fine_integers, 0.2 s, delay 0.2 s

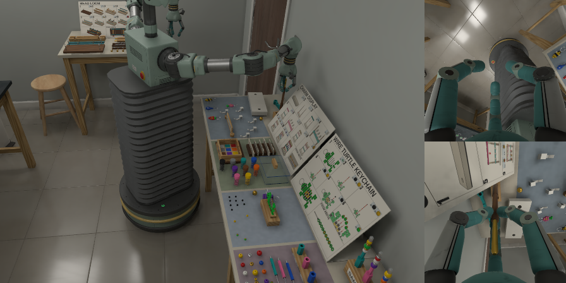R 565 -454 1016, 0 0 -100, -45 89 0, 7, tips 0 -12 146, 10 6 146, -9 5 146. L 331 314 1118, 0 0 -100, 77 -64 0, 40, tips 0 28 147, 24 -14 146, -24 -14 146. Base. Camera -684 -1531 1867, 47 64 -61, 82 -57 3
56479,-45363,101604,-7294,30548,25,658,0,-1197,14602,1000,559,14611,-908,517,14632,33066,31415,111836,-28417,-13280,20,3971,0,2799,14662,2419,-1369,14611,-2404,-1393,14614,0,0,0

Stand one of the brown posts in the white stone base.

56246,-43631,106657,-7559,30475,32,0,0,-175,14086,-321,-183,13785,391,-215,13810,33064,31413,111847,-28427,-13286,26,3990,0,2820,14666,2456,-1377,14621,-2440,-1401,14624,11,19,0
